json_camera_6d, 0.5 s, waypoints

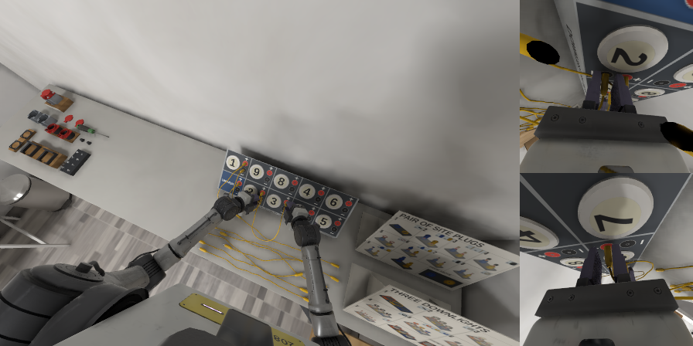R 133 151 798, -21 -43 88, -30 89 36, 20. L -20 125 834, 65 -8 75, 29 -89 -35, 20. Base. Head 20 69. Camera 913, 0 -36 -93
{"right": {"position": [0.133, 0.151, 0.798], "rotation": [0.932, 0.186, 0.312, -0.297, 0.885, 0.358], "gripper": 0.020}, "left": {"position": [-0.020, 0.125, 0.834], "rotation": [-0.698, -0.447, 0.560, 0.293, -0.891, -0.346], "gripper": 0.020}, "base": [0.000, 0.000, 0.000], "head": [0.350, 1.202]}

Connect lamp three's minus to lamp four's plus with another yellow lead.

{"right": {"position": [0.168, 0.215, 0.695], "rotation": [0.967, 0.240, -0.082, -0.223, 0.958, 0.178], "gripper": 0.020}, "left": {"position": [-0.090, 0.138, 0.748], "rotation": [-0.827, -0.526, 0.198, 0.475, -0.842, -0.254], "gripper": 0.020}, "base": [0.000, 0.000, 0.000], "head": [0.353, 1.202]}
